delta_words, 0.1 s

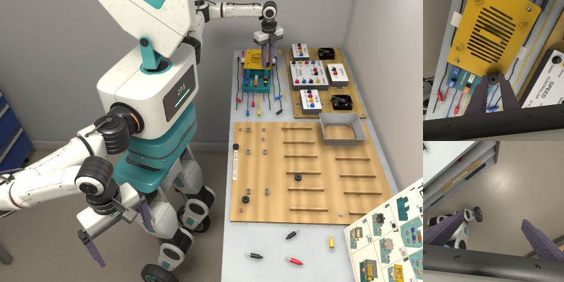R -262 764 445, 0 100 0, -74 0 -68, 128. L 211 888 1446, 0 100 0, 90 0 43, 23. Base. Camera 993, -4 69 72, 100 6 0

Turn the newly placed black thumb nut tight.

R right 0 L left 1 away 1 cw 28 close 6 B500500500
